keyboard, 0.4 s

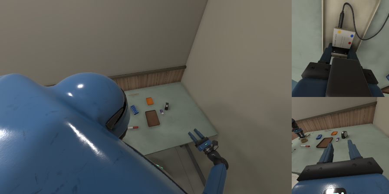R 356 733 277, -44 9 89, 90 1 44, 47. L -434 864 526, 0 100 0, 91 0 42, 49. Base. Camera 885, 0 76 65, 100 0 0

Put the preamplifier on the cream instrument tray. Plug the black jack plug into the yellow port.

L> r1 z15
